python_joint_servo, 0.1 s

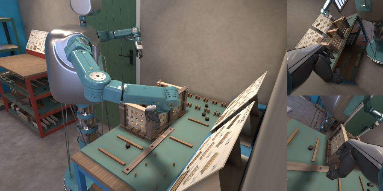R joints 51 68 -53 74 113 -94 -109, 380 -436 152, -1 1 -100, -33 94 2, 26, tips 16 19 106, 16 75 107, 6 43 74. L joints 51 77 -39 104 113 -78 -55, 401 351 280, 0 0 -100, -24 97 0, 25, tips 17 -19 107, 17 -75 107, 6 -43 74. Torso joints 373. Base. Camera 239 -1161 655, 12 90 -43, 99 -13 2
right.servo_j([0.886, 1.194, -0.932, 1.296, 1.971, -1.637, -1.897])
right.gripper.move(0.026)
right.move_thumb(0.016, 0.019, 0.106)
right.move_index(0.016, 0.075, 0.107)
right.move_middle(0.006, 0.043, 0.074)
left.servo_j([0.882, 1.345, -0.672, 1.808, 1.971, -1.365, -0.961])
left.gripper.move(0.025)
left.move_thumb(0.017, -0.019, 0.107)
left.move_index(0.017, -0.075, 0.107)
left.move_middle(0.006, -0.043, 0.074)
torso.move(0.373)
base.move(0.000, 0.000, 0.000)

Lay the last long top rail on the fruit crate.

right.servo_j([0.894, 1.114, -0.962, 1.217, 1.884, -1.696, -2.069])
left.move_middle(0.006, -0.043, 0.073)
